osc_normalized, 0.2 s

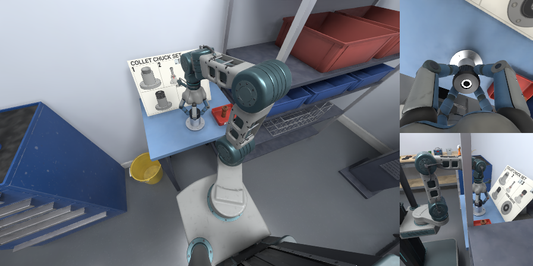R 478 -16 95, 0 0 -100, -35 -94 0, 51, tips 0 -35 156, 35 0 157, 0 35 157, -35 0 157. Camera 8 137 602, 54 -21 -81, -36 -93 0

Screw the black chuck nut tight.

[0.000, 0.000, 0.000, 0.000, 0.001, -0.684, 0.53, 0.000, -0.132, 0.063, 0.208, 0.000, 0.120, 0.000, 0.209, 0.123, -0.209, 0.000, 0.128]
